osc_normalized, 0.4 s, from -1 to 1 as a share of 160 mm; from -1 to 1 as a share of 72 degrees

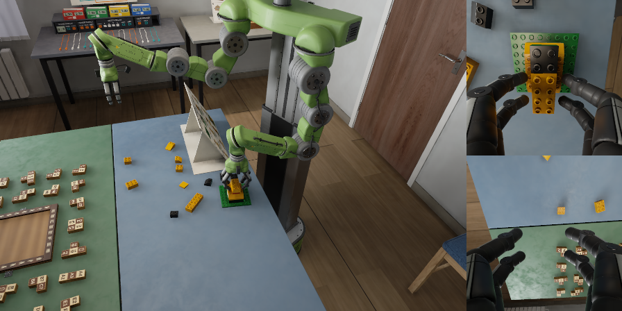R 519 -491 324, 0 0 -100, 44 90 0, 57, tips 19 -37 147, 18 36 147, -18 37 147, -18 -37 146. L 307 89 85, 0 0 -100, -83 55 0, 45, tips 18 31 146, 18 -30 146, -18 -30 146, -18 29 146. Base. Camera 976 798 1074, -51 -56 -65, -75 66 2

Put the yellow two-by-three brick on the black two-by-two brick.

[0.029, 0.067, -0.078, 0.001, 0.001, 0.014, 0.06, 0.000, 0.000, 0.000, 0.000, 0.000, 0.000, 0.000, 0.000, 0.000, 0.000, 0.000, 0.000, 0.000, -0.001, 0.085, 0.000, 0.000, 0.000, 0.15, 0.000, 0.000, 0.000, 0.000, 0.000, 0.000, 0.000, 0.000, 0.000, 0.000, 0.006, 0.004, 0.000, 0.000, 0.000]
